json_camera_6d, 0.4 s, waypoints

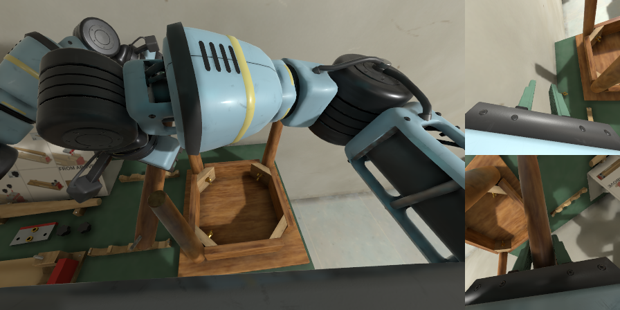R -154 13 355, -10 29 95, -94 -33 0, 36. L -179 -216 529, 56 16 81, -11 99 -13, 28. Base. Camera 613, 0 -66 -75
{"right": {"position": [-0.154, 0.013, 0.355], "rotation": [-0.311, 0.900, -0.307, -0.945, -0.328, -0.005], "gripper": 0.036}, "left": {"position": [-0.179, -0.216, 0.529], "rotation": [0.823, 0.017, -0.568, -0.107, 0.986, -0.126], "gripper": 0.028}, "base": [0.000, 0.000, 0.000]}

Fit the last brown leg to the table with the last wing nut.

{"right": {"position": [-0.156, 0.013, 0.353], "rotation": [-0.311, 0.899, -0.309, -0.944, -0.329, -0.004], "gripper": 0.027}, "left": {"position": [-0.182, -0.215, 0.527], "rotation": [0.822, 0.016, -0.569, -0.104, 0.987, -0.123], "gripper": 0.028}, "base": [-0.005, -0.015, -0.062]}
